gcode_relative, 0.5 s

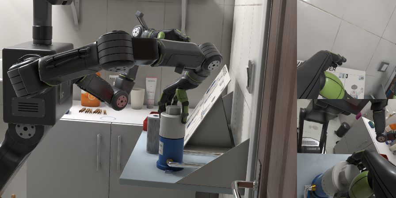R 470 -138 162, 1 0 -100, -74 67 -1, 70, tips 16 6 125, 22 92 125, 4 91 125, -13 85 122, -27 86 109. L 459 277 349, 21 -91 -37, -93 -6 -36, 96, tips 15 12 123, 21 -106 124, 4 -106 125, -13 -107 122, -28 -104 102. Base. Camera 438 -1524 498, -3 98 -20, 100 4 5

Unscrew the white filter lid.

T1 G91 G1 X-0.3 Y0.8 Z1.4 A0.0 B0.2 C59.9 S55.1
T1 M100 (ring) 0.6 -4.4 -0.5
T2 G91 G1 X-0.4 Y1.0 Z0.0
